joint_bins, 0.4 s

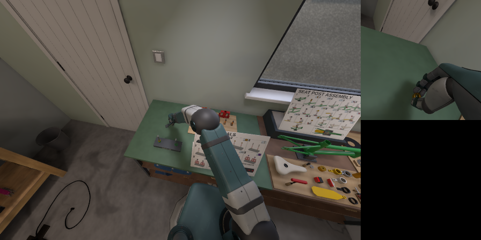R joints -47 62 80 0 0, 511 514 60, 1 2 -100, 68 74 2, 10, tips 15 34 124, 24 57 125, 7 60 125. Torso joints 713. Base. Head 25 52. Camera 9 205 858, 56 26 -79, 42 -91 0

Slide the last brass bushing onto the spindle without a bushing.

126 77 197 109 128 0 128 128 128 128 128 128 128 128 128 128 128 128 128 128 128
